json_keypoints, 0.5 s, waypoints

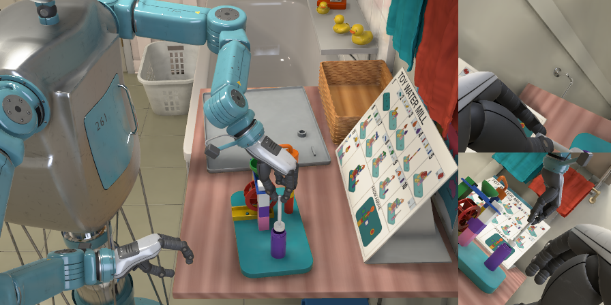R 310 -205 98, 60 30 -74, 66 34 67, 36, tips 15 21 125, 21 72 125, 5 73 126. L 506 -73 191, 8 -2 -100, -97 21 -8, 0, tips 16 -37 124, 16 -55 125, 6 -44 66. Base. Camera 578 -925 930, -16 79 -59, 98 18 -4
{"right": {"points": [238.3, -241.2, 187.4, 291.4, -214.7, 79.4, 328.8, -195.8, 117.0], "thumb": [15.5, 21.0, 124.8], "index": [21.2, 72.0, 125.1], "middle": [4.6, 72.6, 125.6]}, "left": {"points": [496.5, -70.6, 310.3, 496.3, -70.6, 189.8, 515.8, -74.9, 191.5], "thumb": [16.1, -37.0, 124.2], "index": [16.2, -55.2, 125.4], "middle": [6.5, -43.8, 66.2]}, "base": [0.0, 0.0, 0.000]}

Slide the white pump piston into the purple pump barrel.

{"right": {"points": [238.6, -240.9, 187.7, 291.6, -214.4, 79.7, 328.9, -195.5, 117.3], "thumb": [15.3, 21.0, 124.8], "index": [21.1, 72.8, 125.1], "middle": [4.4, 72.5, 125.1]}, "left": {"points": [493.7, -70.4, 302.0, 493.5, -70.4, 181.6, 513.0, -74.6, 183.2], "thumb": [16.6, -42.4, 122.8], "index": [17.1, -49.6, 123.5], "middle": [6.4, -43.7, 65.9]}, "base": [0.1, 0.0, 0.000]}
